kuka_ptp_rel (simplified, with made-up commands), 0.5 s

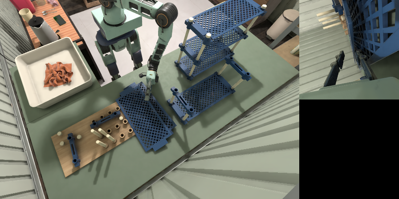R joints -26 82 -5 109 66 -81 105, 538 -68 843, 73 -67 -16, -9 14 -99, 39. Torso joints 445. Base. Camera 887 -286 1738, -34 23 -91, 54 84 1

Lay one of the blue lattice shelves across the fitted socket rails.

PTP_REL {A1 -0.06, A2 0.28, A3 -0.02, A4 -0.24, A5 0.23, A6 -0.33, A7 0.07}
GRIP(0.2)
